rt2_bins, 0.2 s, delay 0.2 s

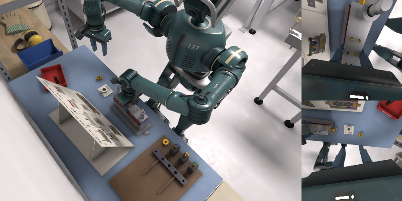R 404 -233 269, 1 0 -100, 34 -94 0, 44. L 420 -2 94, 0 1 -100, -100 -1 0, 46. Base. Camera 759 438 984, -41 -38 -83, -74 67 6

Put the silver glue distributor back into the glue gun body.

0 128 128 128 128 128 128 153 128 128 126 128 127 128 114 128 128 128
